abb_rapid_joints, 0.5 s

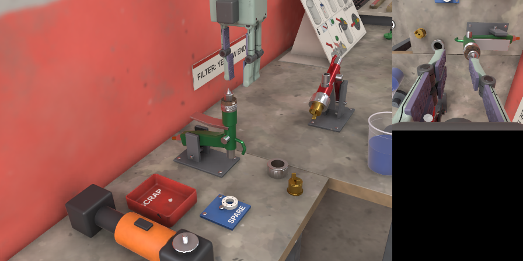R joints 32 116 -81 78 -65 104 123, 755 115 230, -1 0 -100, 95 32 -1, 33. Torso joints 577. Camera 263 567 498, 71 -49 -50, -61 -79 -8
MoveAbsJ [31.5,116.0,-80.6,78.4,-65.3,103.6,123.4], vmax, fine, tool0;
g_MoveTo 32.8;
Set_torso [577.5];

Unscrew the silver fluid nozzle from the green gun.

MoveAbsJ [29.2,115.6,-87.5,76.4,-65.6,97.9,151.6], vmax, fine, tool0;
